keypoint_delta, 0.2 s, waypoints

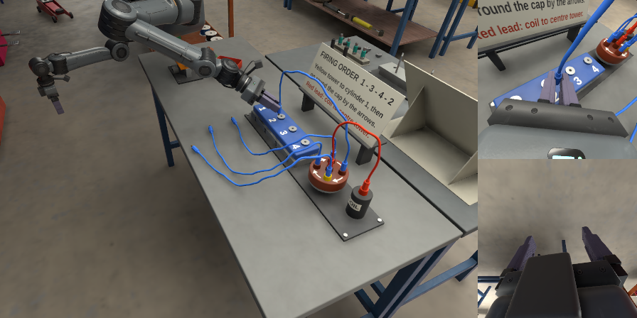R -886 880 1307, 0 100 0, -58 0 82, 94. L 128 629 934, 83 49 -26, -30 1 -95, 14. Base. Camera 1553, 0 69 73, 100 0 0

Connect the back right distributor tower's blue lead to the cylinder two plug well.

R500500500 L509510513506498513498498487 B500500500
